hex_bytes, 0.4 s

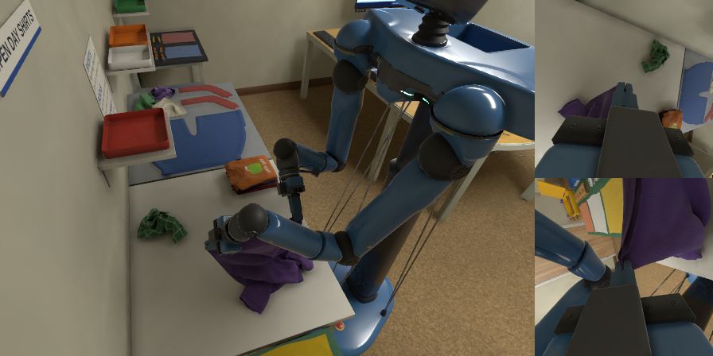R 117 760 640, 19 61 -77, -23 79 57, 3. L -141 758 528, -55 80 23, -20 -40 90, 3. Base. Camera 1023, 2 68 73, 100 -3 0

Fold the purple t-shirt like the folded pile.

82445F7A98BD82E7E1FFF9B975C4C36558727A8FFF800800800
